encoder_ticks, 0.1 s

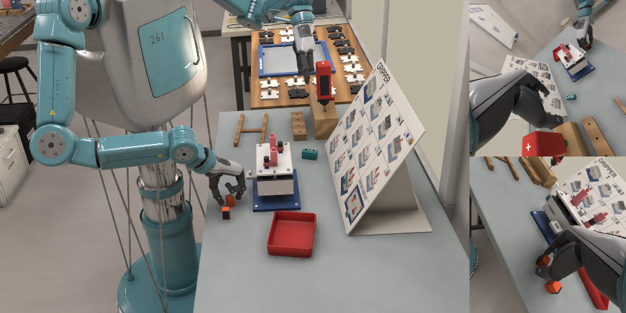R joints 10 35 -40 105 42 -51 -18, 358 -133 825, 0 0 -100, 57 82 0, 19, tips 15 23 124, 15 70 126, 7 44 75. L joints 15 48 -11 124 65 -79 -15, 393 242 1018, 0 0 -100, -64 77 0, 37, tips 15 -11 124, 15 -82 126, 6 -44 75. Torso joints 411. Base. Camera 1004 -1034 1599, -49 71 -51, 85 52 -9
2165,2449,1593,3248,2525,1463,1842,19,15,23,124,15,70,126,7,44,75,2217,2591,1922,3454,2787,1154,1878,37,15,-11,124,15,-82,126,6,-44,75,411,0,0,2048

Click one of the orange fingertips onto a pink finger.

2164,2449,1593,3248,2524,1462,1842,15,15,26,124,15,65,126,7,44,75,2217,2591,1922,3454,2787,1154,1878,37,15,-12,124,15,-83,126,6,-44,75,411,0,0,2048
